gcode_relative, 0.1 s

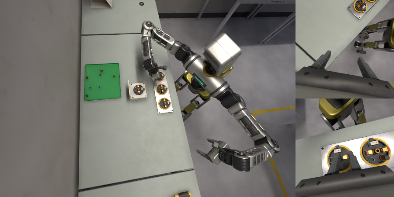R 223 -220 43, -46 27 -85, 51 86 0, 28. L 379 306 177, 0 -42 -91, -100 -1 0, 84. Base. Camera 700 60 953, -29 -21 -93, -77 63 10

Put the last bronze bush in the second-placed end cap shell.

T1 G91 G1 X-0.1 Y0.0 Z3.9 A0.0 B0.0 C0.0 S36.4
